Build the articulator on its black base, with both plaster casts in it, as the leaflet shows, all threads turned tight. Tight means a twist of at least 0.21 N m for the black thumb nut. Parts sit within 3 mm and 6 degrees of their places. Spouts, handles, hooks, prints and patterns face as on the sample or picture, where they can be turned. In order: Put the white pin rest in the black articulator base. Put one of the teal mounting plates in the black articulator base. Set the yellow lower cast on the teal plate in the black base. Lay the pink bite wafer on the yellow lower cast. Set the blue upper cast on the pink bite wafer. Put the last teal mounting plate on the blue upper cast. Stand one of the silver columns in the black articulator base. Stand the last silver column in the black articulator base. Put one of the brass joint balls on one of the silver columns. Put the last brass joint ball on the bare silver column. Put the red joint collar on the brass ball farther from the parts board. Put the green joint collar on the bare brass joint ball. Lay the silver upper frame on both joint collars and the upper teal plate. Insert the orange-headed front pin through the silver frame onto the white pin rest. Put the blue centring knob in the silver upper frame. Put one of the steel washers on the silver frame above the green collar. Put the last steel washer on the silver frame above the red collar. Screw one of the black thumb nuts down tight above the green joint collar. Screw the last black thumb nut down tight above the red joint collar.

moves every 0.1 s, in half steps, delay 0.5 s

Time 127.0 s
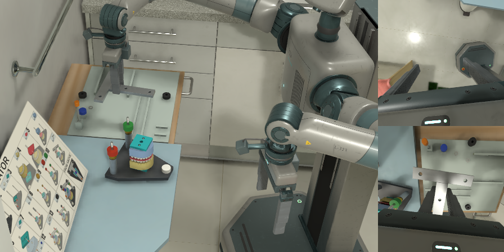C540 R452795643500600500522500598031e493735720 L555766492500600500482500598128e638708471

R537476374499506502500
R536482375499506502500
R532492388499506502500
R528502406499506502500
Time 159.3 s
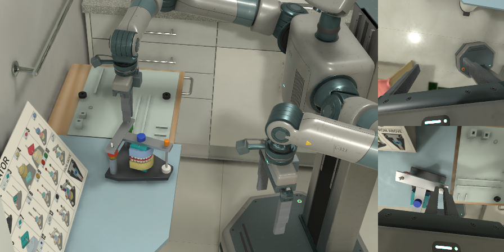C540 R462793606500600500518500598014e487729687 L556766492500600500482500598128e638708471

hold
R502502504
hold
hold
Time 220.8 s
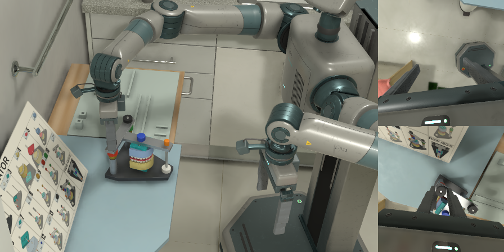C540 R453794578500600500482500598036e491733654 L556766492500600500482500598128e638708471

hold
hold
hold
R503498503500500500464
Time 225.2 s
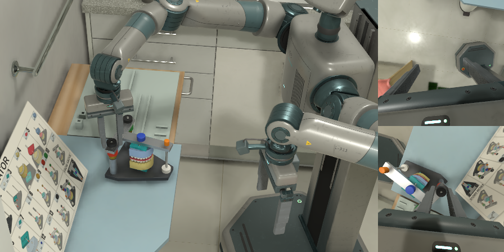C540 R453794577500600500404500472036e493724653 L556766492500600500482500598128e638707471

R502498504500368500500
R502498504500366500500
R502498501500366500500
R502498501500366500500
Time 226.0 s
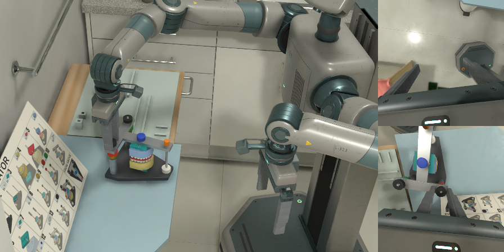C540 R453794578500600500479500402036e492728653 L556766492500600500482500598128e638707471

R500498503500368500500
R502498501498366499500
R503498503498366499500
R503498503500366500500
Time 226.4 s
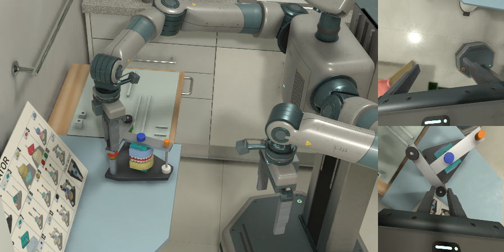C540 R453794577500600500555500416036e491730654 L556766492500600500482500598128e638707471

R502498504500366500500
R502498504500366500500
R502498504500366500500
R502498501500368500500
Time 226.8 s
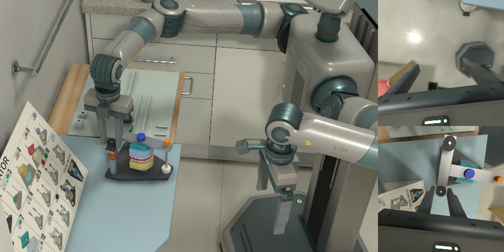C540 R452794577500600500598500479036e491732653 L556766492500600500482500598128e638707471

R502498501500368500500
R503498503500366500500
R503498503500366500500
R503498503500366500500
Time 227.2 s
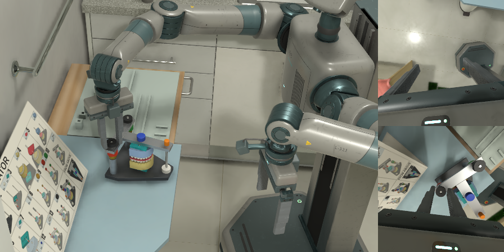C540 R453794578500600500584500555036e491733654 L556766492500600500482500598128e638707471

R503498503500366500500
R502498504500366500500
R500498503500366500500
R500498503500374500500
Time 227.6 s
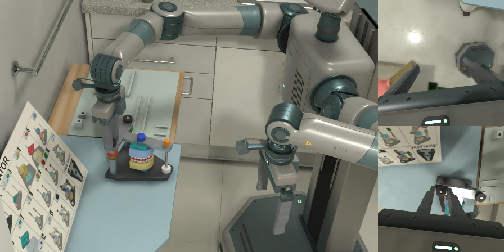C540 R453794577500600500521500598036e490734654 L556766492500600500482500598128e638707471

R502498501500410500500
hold
hold
hold
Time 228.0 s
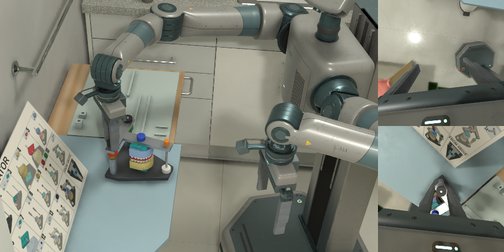C540 R453794578500600500445500584036e490736654 L556766492500600500482500598128e638707471

hold
R503498503500500500464
hold
hold
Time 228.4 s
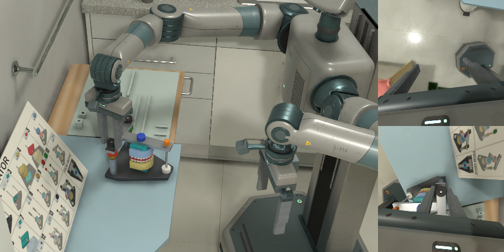C540 R453794577500600500412500548036e490736654 L556766492500600500482500598128e638707471

hold
R503498503500508500500
R503498503500546500500
R503498503500590500500
R503498503500624500500
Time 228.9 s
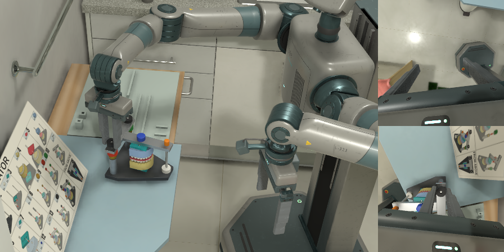C540 R453794577500600500412500548029e490736654 L556766492500600500482500598128e638707471

R503498503500638500500
R503498503500642500500
R503498503500642500500
R503498503500642500500
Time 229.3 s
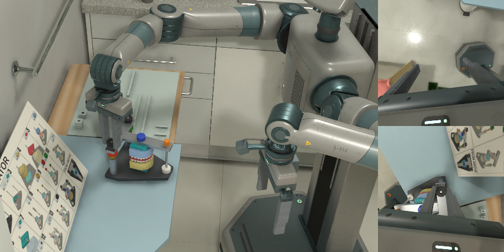C540 R453794577500600500419500559029e490736654 L556766492500600500482500598128e638707471

R503498503500642500500
R503498503500642500500
R503498503500640500500
R503498503500640500500
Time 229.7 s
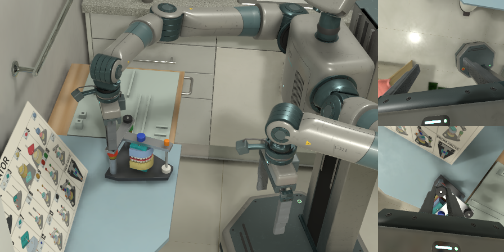C540 R453794577500600500486500599029e490736654 L555766492500600500482500598128e638707471

R503498503500642500500
R503498503500642500500
R503498503500642500500
R503498503500642500500
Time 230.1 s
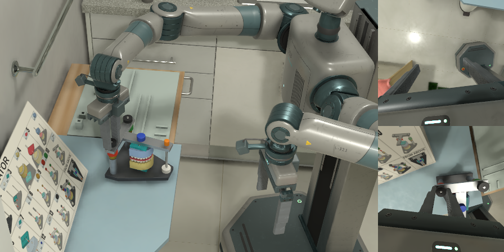C540 R453794577500600500564500577029e490735654 L556766492500600500482500598128e638707471

R503498503500642500500
R503498503500642500500
R503498503500642500500
R503498503500642500500
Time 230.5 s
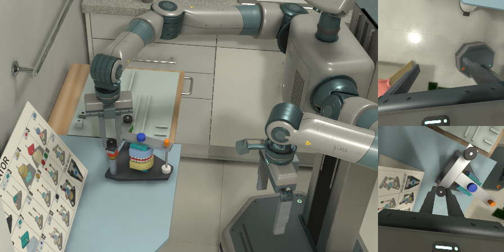C540 R453794577500600500600500505029e491734654 L556766492500600500482500598128e638708471

R503498503500642500500
R503498503500642500500
R503498503500642500500
R503498503500642500500e505486491
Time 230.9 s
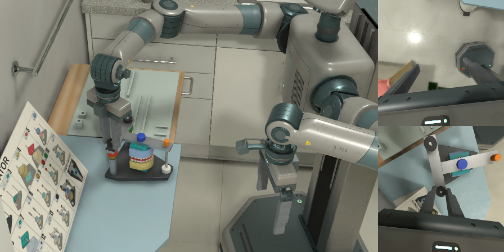C540 R452794577500600500571500429029e491732654 L556766492500600500482500598128e638708471

R503498503500642500500
R503498503500640500500
R503498503500634500500
R503498503500604500500
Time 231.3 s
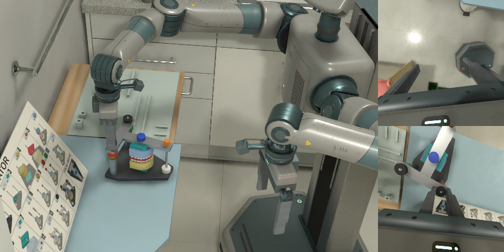C540 R452794577500600500495500400029e491731654 L556766492500600500482500598128e638707471

R503498503500570500510
R503498503500534500507
hold
hold
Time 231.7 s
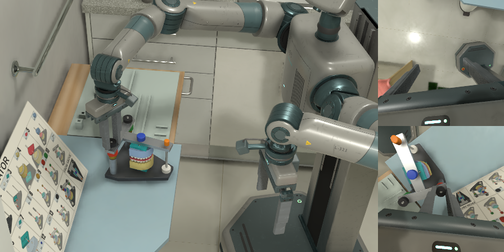C540 R452794577500600500423500436029e492728654 L556766492500600500482500598128e638707470

R500496503500494500500
R500498503500456500500
R502498501500414500500
R503498503500382500500
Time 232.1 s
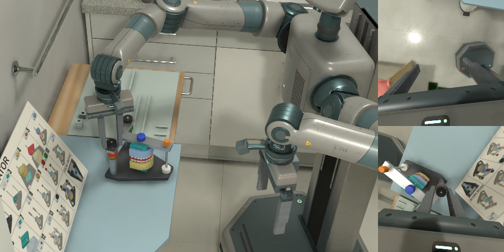C540 R453795577500600500404500471036e492727653 L556766492500600500482500598128e638707470

R503498503500370500500
R502498504498368499500
R502498504498366499500
R502498504500366500500
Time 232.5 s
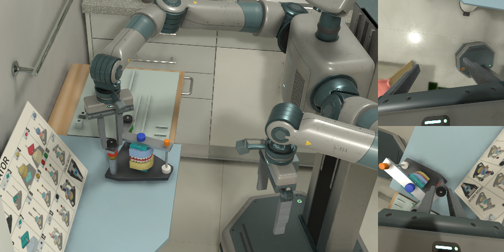C540 R453794577500600500409500460036e492727653 L556766492500600500482500598128e638707470

R502498501499366502500
R502498501499368502500
R503498503500368500500
R502498504500366500500
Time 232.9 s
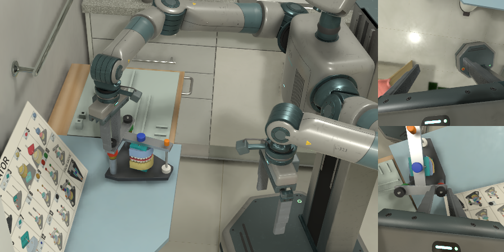C540 R453794577500600500461500408036e492729653 L556766492500600500482500598128e638707470

R502498504500366500500
R502498501500366500500
R502498501500368500500
R503498503500366500500
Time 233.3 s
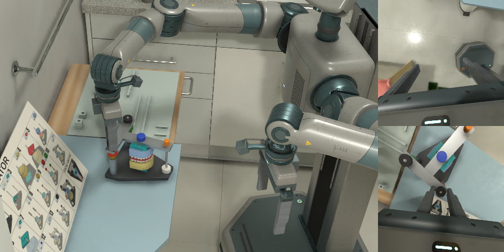C540 R453794577500600500537500407036e491731654 L556766492500600500482500598128e638707471

R503498503500366500500
R503498503500366500500
R500498503500368500500
R500498503500368500500
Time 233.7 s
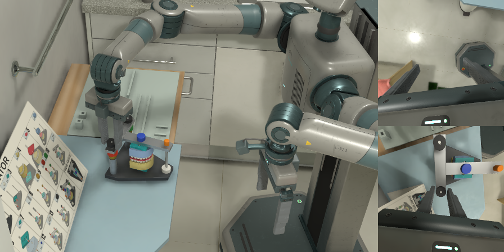C540 R453794577500600500592500461036e491733654 L556766492500600500482500598128e638707470

R503498503500366500500
R503498503500366500500
R503498503500366500500
R502498504500366500500
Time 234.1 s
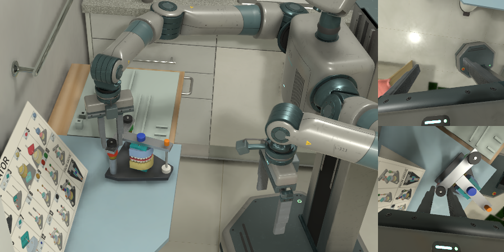C540 R453794577500600500593500537036e490734654 L556766492500600500482500598128e638707470

R500498503500366500500
R500498503500366500500
R502498501500368500500
R503498503500368500500
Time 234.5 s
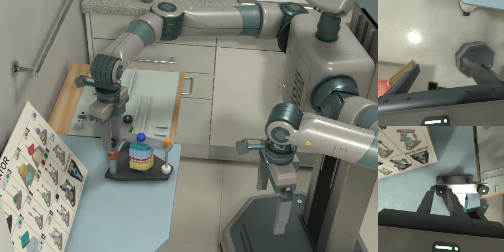C540 R453794577500600500539500592036e490735654 L556766492500600500482500598128e638707470

R503498503500374500500
R503498503500410500500
R503498503500452500500
hold
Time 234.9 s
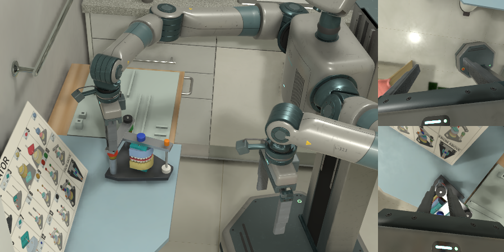C540 R452794578500600500463500593036e490736654 L556766492500600500482500598128e638707470

hold
hold
R500498503500500500464
hold
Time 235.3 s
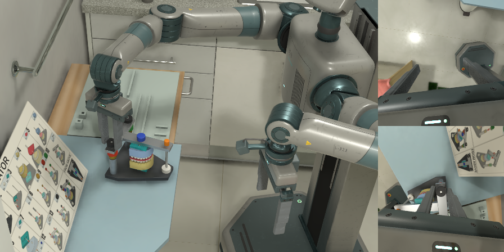C540 R453794577500600500414500551036e490737654 L556766492500600500482500598128e638707470

hold
hold
R503498503500508500500
R503498503500546500500
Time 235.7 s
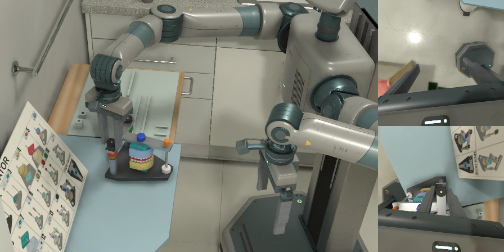C540 R453794577500600500412500548033e490737654 L556766492500600500482500598128e638707470

R503498503500590500500
R503498503500624500500
R503498503500638500500
R503498503500642500500
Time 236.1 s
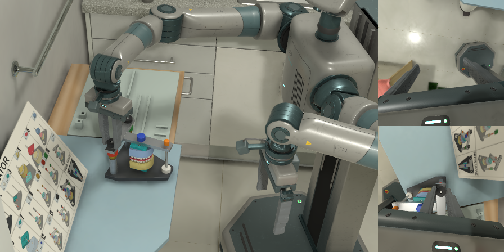C540 R453794577500600500412500548028e490737654 L556766492500600500482500598128e638707470

R503498503500642500500
R502498504500642500500
R502498504500642500500
R502498504500642500500
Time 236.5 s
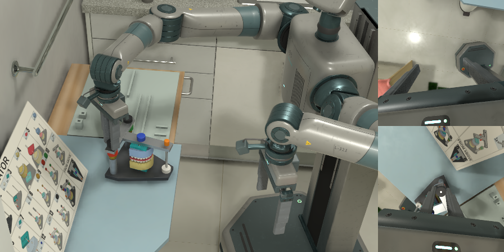C540 R453794577500600500447500585028e490736654 L556766492500600500482500598128e638707470

R502498504500642500500
R502498504500642500500
R502498504500642500500
R502498504500642500500e503488490
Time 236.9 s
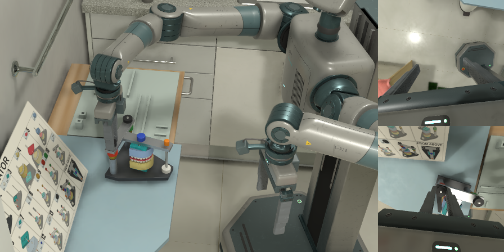C540 R453794577500600500527500596028e490736654 L556766492500600500482500598128e638707470

R502498504500640500500
R502498504500640500500
R503498503500642500500
R503498503500642500500
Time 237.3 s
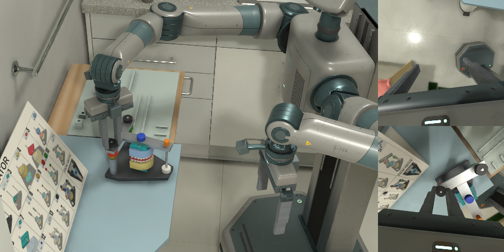C540 R453795577500600500589500545028e490735654 L556766492500600500482500598128e638707470

R503498503500642500500
R503498503500642500500
R503498503500642500500
R503498503500642500500
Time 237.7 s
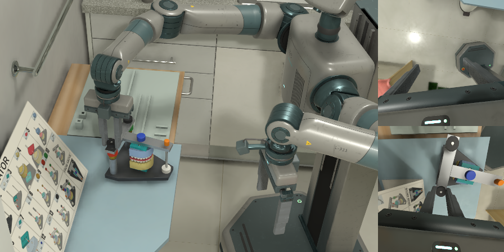C540 R452795577500600500594500465028e491733654 L556766492500600500482500598128e638707471

R503498503500642500500
R503498503500642500500
R503498503500642500500
R503498503500642500500
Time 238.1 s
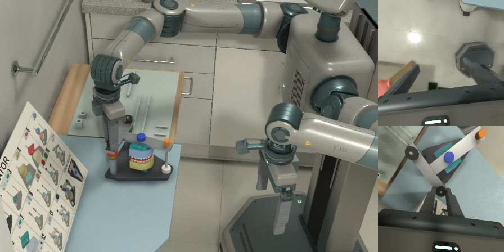C540 R452795577500600500536500407028e491731654 L555766492500600500482500598128e638707471

R503498503500636500500
R503498503500604500500
R503498503500568500510
R503498503500534500508
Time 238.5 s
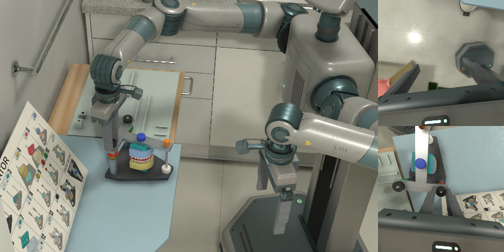C540 R452795577500600500455500410028e491730654 L555766492500600500482500598128e638707471

R502498504500506500500
R500498503499460502500
R500498503499414502500
R503498503500382500500
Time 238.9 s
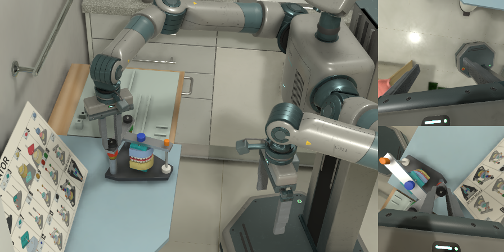C540 R453795577500600500407500463031e492728653 L556766492500600500482500598128e638707471

R503498503500370500500
R503498503500368500500
R502498501500366500500
R500498503500366500500
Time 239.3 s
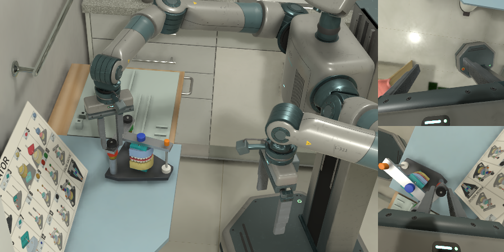C540 R453795577500600500408500460036e492728653 L556766492500600500482500598128e638707471

R500498503500366500500
R503498503500366500500
R503498503500366500500
R503498503500368500500
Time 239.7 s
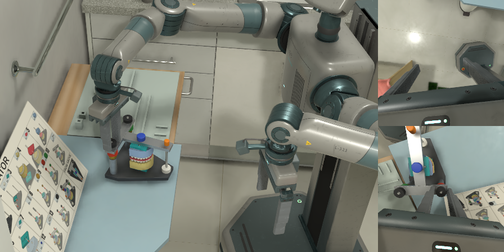C540 R453795577500600500460500408036e491730654 L556766492500600500482500598128e638707471

R502498504500368500500
R500498503500368500500
R500498503500366500500
R503498503500366500500
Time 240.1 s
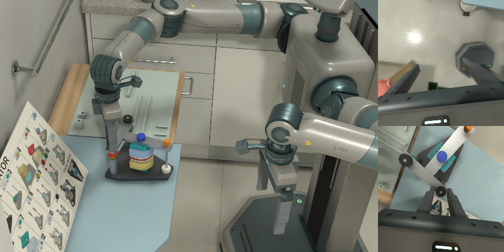C540 R453795577500600500537500407036e491732654 L556766492500600500482500598128e638707471

R503498503498366499500
R503498503498366499500
R500498503500366500500
R502498501500366500500
